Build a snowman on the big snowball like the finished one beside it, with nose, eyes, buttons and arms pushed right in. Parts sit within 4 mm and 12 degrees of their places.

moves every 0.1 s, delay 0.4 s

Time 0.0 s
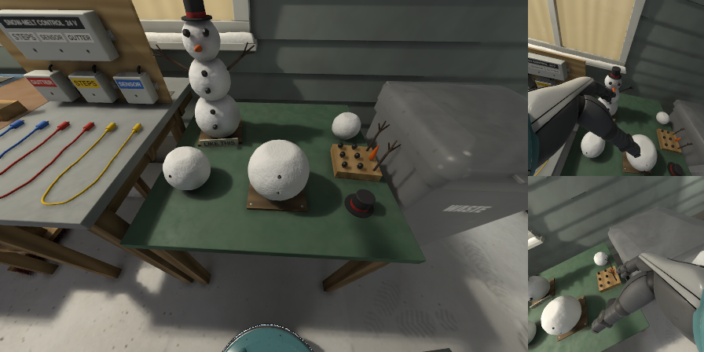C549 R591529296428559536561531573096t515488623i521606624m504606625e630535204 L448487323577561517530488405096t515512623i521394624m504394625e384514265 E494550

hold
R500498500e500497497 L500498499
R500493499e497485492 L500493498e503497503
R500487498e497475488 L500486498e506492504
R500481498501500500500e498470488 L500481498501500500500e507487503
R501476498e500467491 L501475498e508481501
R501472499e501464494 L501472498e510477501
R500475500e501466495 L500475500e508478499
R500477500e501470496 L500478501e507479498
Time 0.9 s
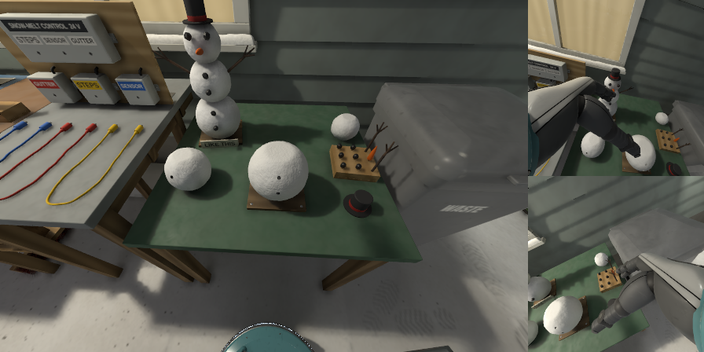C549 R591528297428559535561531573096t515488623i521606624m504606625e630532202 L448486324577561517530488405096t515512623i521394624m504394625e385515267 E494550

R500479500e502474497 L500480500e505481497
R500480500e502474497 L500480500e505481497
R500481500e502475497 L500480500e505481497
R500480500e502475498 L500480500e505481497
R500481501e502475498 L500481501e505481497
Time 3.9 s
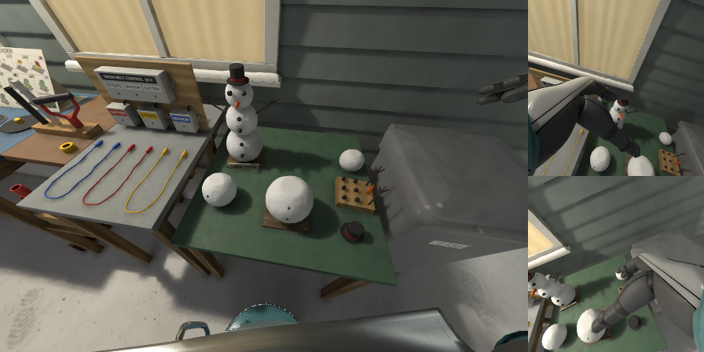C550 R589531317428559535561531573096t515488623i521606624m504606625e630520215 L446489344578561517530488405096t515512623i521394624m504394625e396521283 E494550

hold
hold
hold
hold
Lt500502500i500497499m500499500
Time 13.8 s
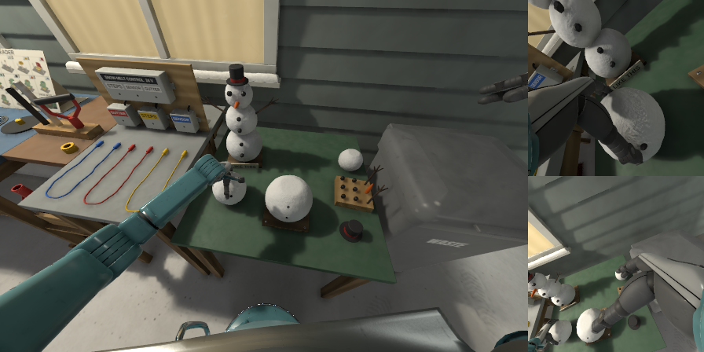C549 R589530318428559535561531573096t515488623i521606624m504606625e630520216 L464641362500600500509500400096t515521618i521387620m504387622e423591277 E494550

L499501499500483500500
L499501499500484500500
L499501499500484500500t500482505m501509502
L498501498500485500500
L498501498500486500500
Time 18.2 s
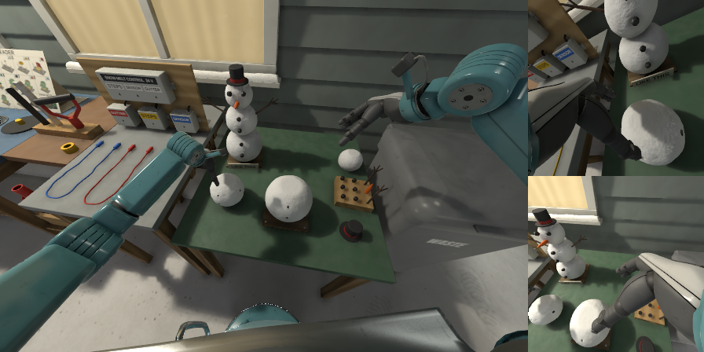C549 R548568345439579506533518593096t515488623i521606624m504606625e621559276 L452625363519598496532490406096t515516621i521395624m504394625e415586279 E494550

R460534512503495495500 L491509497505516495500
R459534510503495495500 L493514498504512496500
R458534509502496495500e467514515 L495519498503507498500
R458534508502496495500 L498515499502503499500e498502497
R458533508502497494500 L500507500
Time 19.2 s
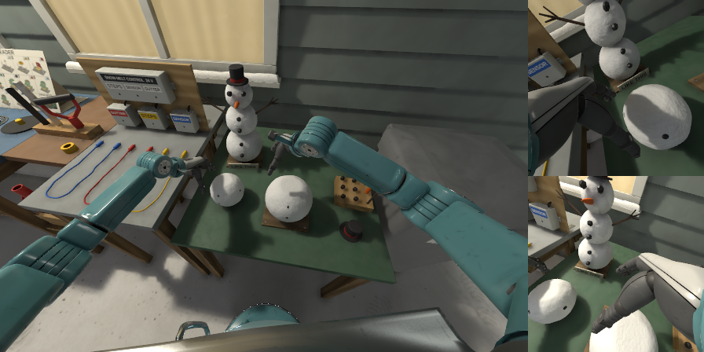C549 R505605357455589501516507598096t515488623i521606624m504606625e587578295 L445634361531595498491501400096t515512623i522394624m504394626e403587270 E494550

R464536500503498493500e461504500
R477533500502499495500
R489527501
R497518500500500499500
R499508499
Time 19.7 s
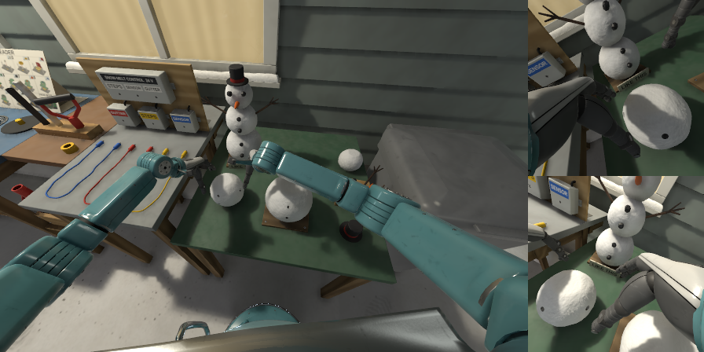C549 R483624358466594502510501599096t515488623i521606624m504606625e564583298 L445634361531595498491500400096t515512623i522394624m504394626e403587270 E494550

R500502500
hold
hold
hold
hold
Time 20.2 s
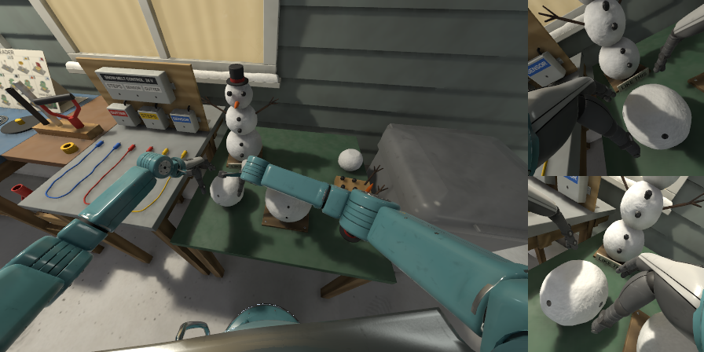C549 R478634358470595503510500600096t515488623i521606624m504606625e555585296 L445634361531595498491500400096t515512623i522394624m504394626e403587270 E494550

R500510500 L500510500
R500520500m500499500 L500520499i500501501
R500527500500499501500 L500528499499501500500
R500529500t500502501i500498501m500497500 L500529499t500498501i500502501m500502500
R500528500t500504501m500499500 L500528500i500501500
R499524499t500502501m500498500 L500524500t500496502i500502501m500502500
R497518500t500502501i500498501 L503518499t500496501i500501500
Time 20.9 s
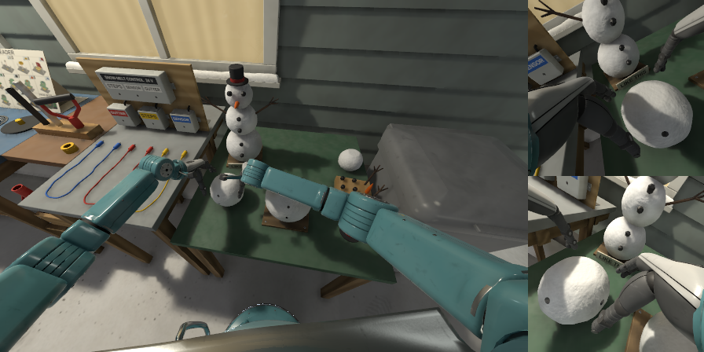C549 R478637358470595503510500600096t515488623i521606624m504606625e554586295 L445637361531595497491500400096t515512623i522394624m504394626e404588270 E494550

R495512500t500506501i500495501m500497500 L506512499t500492502i500504501m500502500
R493506500t500503500i500496500m500496500 L507506499t500499500i500502500m500504500
R492502501t500504501i500499500m500499500 L508502499t500498501i500503501m500501500
R493500500t500507502i500499500m500499500 L507501499t500495501i500504501m500501500
R495500500500500500500 Lt501493501i501505501
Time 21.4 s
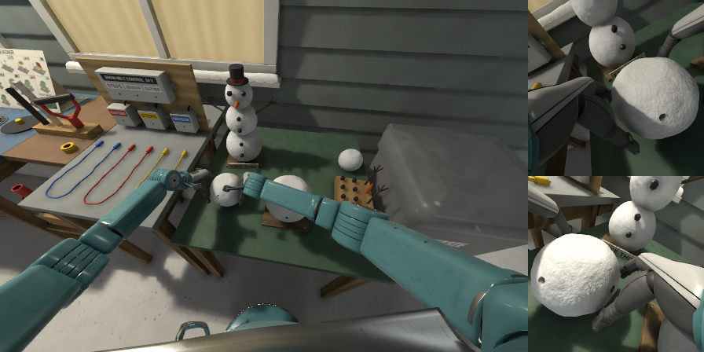C549 R478651358469595503509500600096t515491624i521604625m504604625e550590292 L445651361531595496490500401096t515508624i521398625m504396625e409591270 E494550

Lt503493501
hold
hold
hold
R496497499e500496503 L505496500
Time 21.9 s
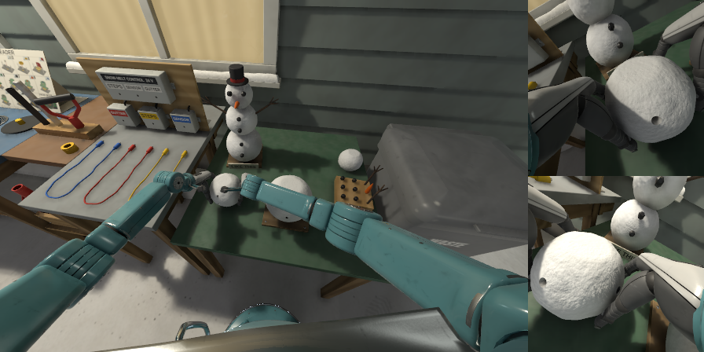C549 R476653359469595503510500600089t513495625i519597627m504601625e547589291 L447653361530595497491500400091t513505625i519399625m504398625e411592270 E494550

R496490499 L504489500
R496481499 L504480500
R496472499500498501500 L504473500501499500500
R496465500500497500500 L505466499
R497458500500497500500 L505459499500498499500
R502454499500496501500e517487512 L510455498500498499500
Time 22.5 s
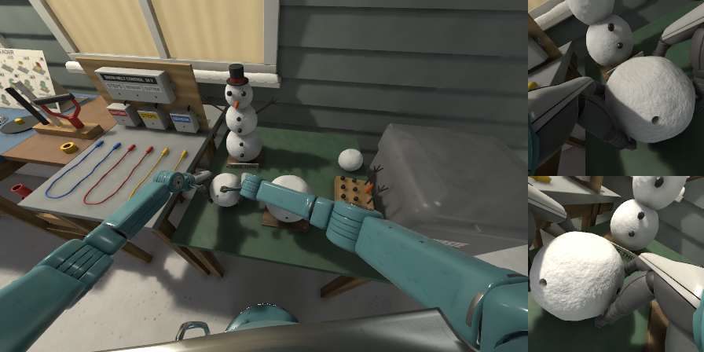C549 R476652358469595503510500599087t512496625i519596627m504601625e548588292 L447651360530595496491499400088t513503625i519400625m504398625e410591270 E494550

R511456497500496500500e524487512 L519456495500498500500
R521460495500495500500 L529459492500497500500t505496501
R530465492500495500500 L538464490500497500500
R536469491500495500500 L544469489500497499500
R539473490500496500500 L547473488500497499500e518500512
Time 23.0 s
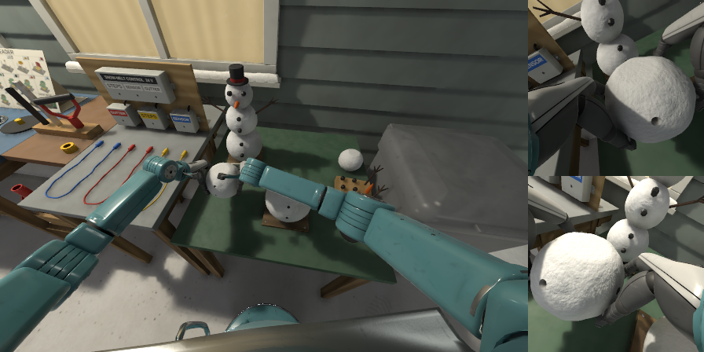C549 R477634359469595502507500600087t512497625i519596627m504601625e555585296 L448635360531595498494500400088t512503625i519400625m504398625e405589269 E494550

R540476490500496500500 L548476488500497500500
R541477489500495500500e545487493 L549477488501498500500
R542478489500495500500 L550477488501498500500
R542478489500495501500 L550477487500497499500t506495501
R540481489499496500500 L547480488500497499500
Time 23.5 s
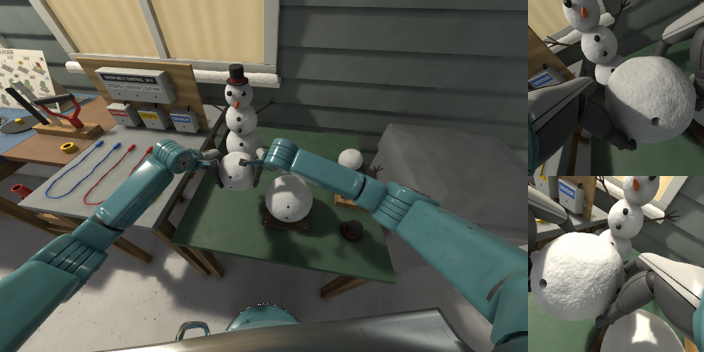C549 R494618355469595501501500600087t512497625i519596627m504601625e575581297 L466618355531595499501499400089t513503625i519400625m504398625e409589272 E494550

R536484490500496500500 L544483489500498500500
R532490490500496500500 L540489490500498500500
R530495490 L538494490
R527499491500497500500 L535498491501499500500
R523503492500497500500 L531501493t507495502i501504501
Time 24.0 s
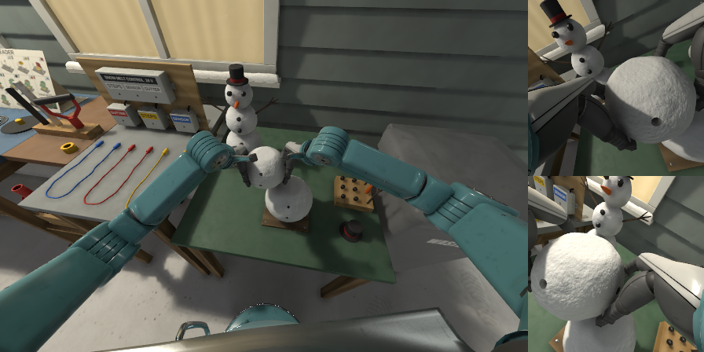C549 R518608351469595499495500600087t512497625i519596627m504601625e597575291 L489608349531595502506500400089t513503625i519400625m504398625e424589279 E494550

R515503494 L523502495500499499500e515498503
R506501496 L514500497
R499500497 L507498499
hold
hold
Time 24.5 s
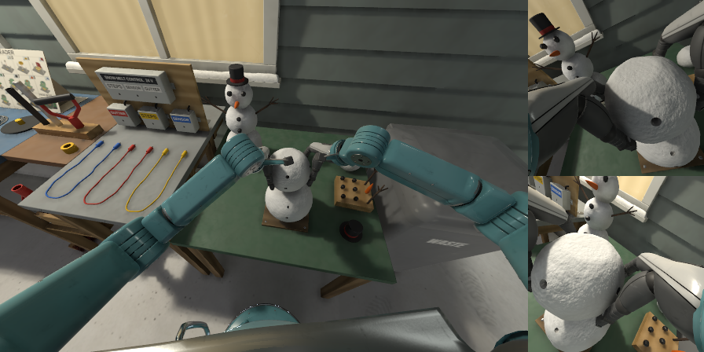C549 R533606347469595497492500600087t512497625i518596627m504601625e612570282 L505607345530595503509500400089t513503625i519400625m504398625e437589281 E494550

hold
R496498498
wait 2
R497503498 L504502501t508493501i500503501
R497508499e500500500 L505507501
R497508499 L505507501
R497505498 L504504501
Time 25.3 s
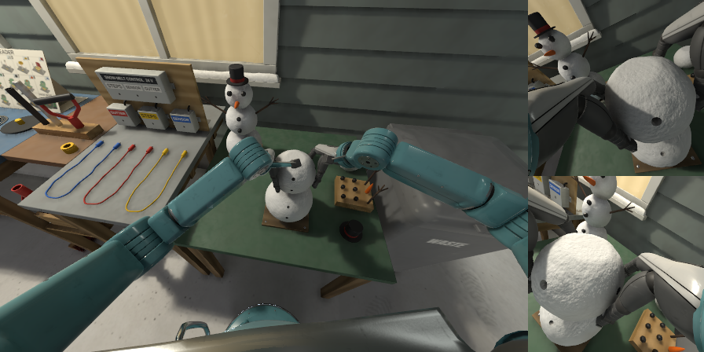C549 R537608347469595497491500600087t512497625i518597627m504601625e614569280 L509608343531595502510499400090t513505625i519401625m504398625e439589281 E494550

L503501500
R496501498 L503499500
L503498500
hold
Rt505503501
